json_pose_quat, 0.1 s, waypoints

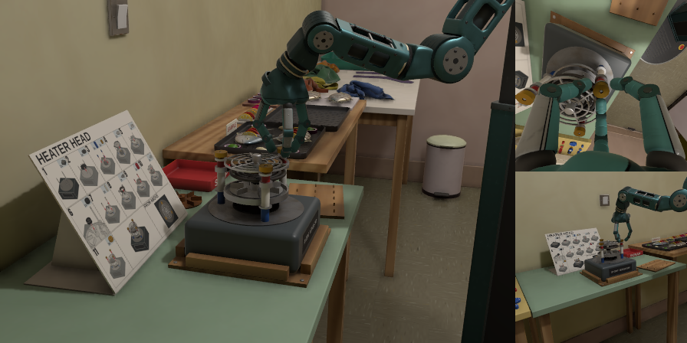R 466 -317 204, 0 1 -100, -33 94 1, 33, tips 0 -25 152, 22 12 153, -21 12 152. Base. Camera 1352 446 517, -69 -65 -30, -69 73 1
{"arm": {"position": [0.466, -0.317, 0.204], "rotation": [0.000, 0.170, -0.986, -0.003], "gripper": 0.033, "thumb": [0.000, -0.025, 0.152], "index": [0.022, 0.012, 0.153], "middle": [-0.021, 0.012, 0.152]}, "base": [0.000, 0.000, 0.000]}

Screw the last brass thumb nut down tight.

{"arm": {"rotation": [0.000, 0.352, -0.936, 0.001], "gripper": 0.035, "thumb": [0.000, -0.026, 0.152], "index": [0.022, 0.013, 0.152], "middle": [-0.022, 0.013, 0.152]}}
